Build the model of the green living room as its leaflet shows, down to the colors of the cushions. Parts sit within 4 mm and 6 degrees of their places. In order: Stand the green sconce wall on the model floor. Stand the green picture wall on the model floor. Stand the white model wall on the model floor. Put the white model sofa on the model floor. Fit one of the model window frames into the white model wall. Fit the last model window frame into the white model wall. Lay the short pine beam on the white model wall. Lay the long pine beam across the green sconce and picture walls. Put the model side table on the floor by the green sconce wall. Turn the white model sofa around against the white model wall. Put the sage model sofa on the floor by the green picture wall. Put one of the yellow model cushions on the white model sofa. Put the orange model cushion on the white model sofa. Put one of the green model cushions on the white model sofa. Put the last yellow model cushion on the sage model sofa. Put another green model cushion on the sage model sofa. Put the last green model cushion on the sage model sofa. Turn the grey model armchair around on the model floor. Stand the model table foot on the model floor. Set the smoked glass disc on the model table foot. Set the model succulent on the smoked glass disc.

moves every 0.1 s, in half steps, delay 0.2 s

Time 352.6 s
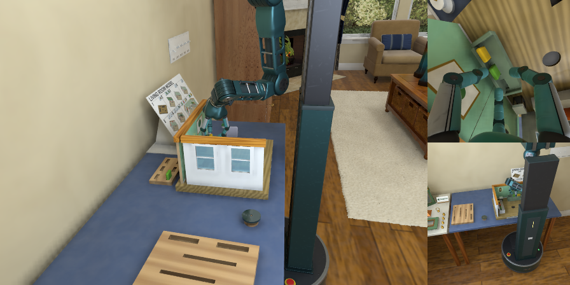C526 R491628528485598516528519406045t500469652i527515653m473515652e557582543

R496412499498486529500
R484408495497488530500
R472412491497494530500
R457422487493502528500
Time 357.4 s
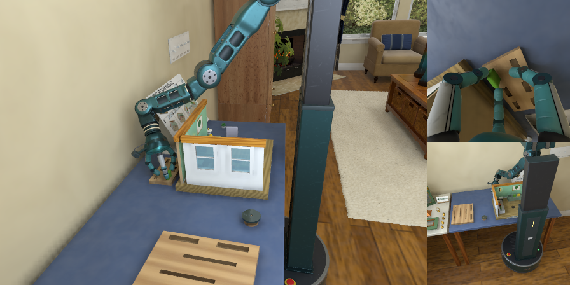C526 R445648491515599496471508595045t500469652i527515653m473515652e490565522

Rt500503500i497498500m502499500
Rt500505500i495497500m504497500
Rt500505500
Rt500505500i495497500m504497500
Rt500499500i495497500m500500499
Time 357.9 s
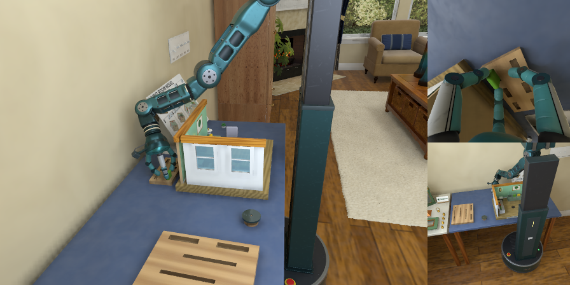C526 R445648491515599496471508595039t500472653i523514653m475514653e490565522

Rt500504498i496497498m506497498
Rt500509496i492495495m511494495
Rt500513495i489494493m515491493
Ri491495496m514492494
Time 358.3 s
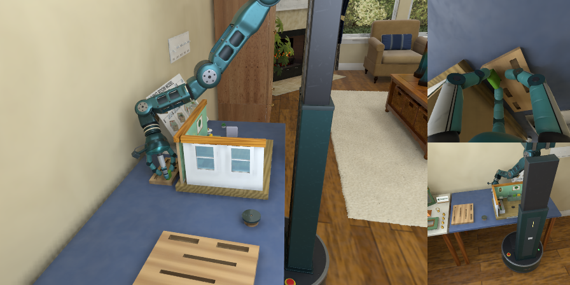C526 R445648491515599496471508595035t500473653i519511652m476514652e490565522

R500496500i495497498
R500492500i499499500
R500488500
R500486500
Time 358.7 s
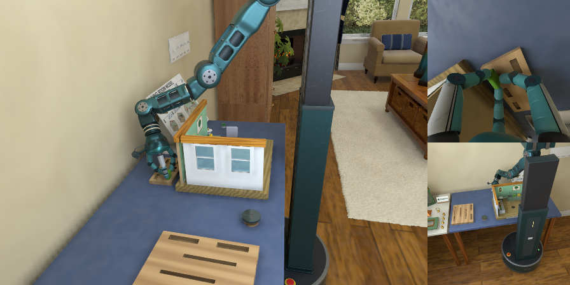C526 R445648491515599496471508595025t500474652i508505647m477513652e490565522

R500484500
R500484500
R500490500
hold
